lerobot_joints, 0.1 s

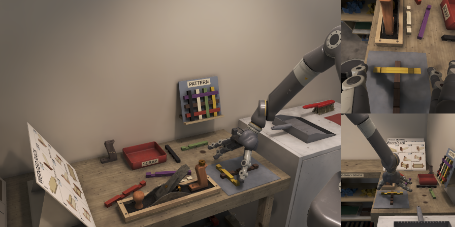R joints 51 45 27 111 16 42 -43, 563 -98 55, 22 53 -82, 93 -37 1, 152, tips 0 -93 176, 30 125 157, 0 90 178, -30 123 158. Torso joints 819. Base. Camera -20 894 793, 62 -67 -41, -73 -68 1
{"j1.pos": 51.4, "j2.pos": 44.9, "j3.pos": 27.2, "j4.pos": 110.5, "j5.pos": 16.2, "j6.pos": 42.2, "j7.pos": -43.2, "grip.pos": 100, "thumb_x.pos": 0.0, "thumb_y.pos": -93.0, "thumb_z.pos": 175.7, "index_x.pos": 30.3, "index_y.pos": 124.8, "index_z.pos": 156.8, "middle_x.pos": 0.0, "middle_y.pos": 90.5, "middle_z.pos": 178.1, "ring_x.pos": -30.3, "ring_y.pos": 123.4, "ring_z.pos": 158.2, "t1.pos": 819.0, "forward.pos": 0.0, "left.pos": 0.0, "turn_left.pos": 0.0}

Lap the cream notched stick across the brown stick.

{"j1.pos": 51.0, "j2.pos": 43.3, "j3.pos": 27.1, "j4.pos": 111.3, "j5.pos": 17.2, "j6.pos": 41.7, "j7.pos": -41.7, "grip.pos": 97, "thumb_x.pos": 0.0, "thumb_y.pos": -84.0, "thumb_z.pos": 175.7, "index_x.pos": 30.3, "index_y.pos": 124.9, "index_z.pos": 156.7, "middle_x.pos": 0.0, "middle_y.pos": 82.5, "middle_z.pos": 178.1, "ring_x.pos": -30.3, "ring_y.pos": 125.7, "ring_z.pos": 156.3, "t1.pos": 819.1, "forward.pos": 0.0, "left.pos": 0.0, "turn_left.pos": 0.0}
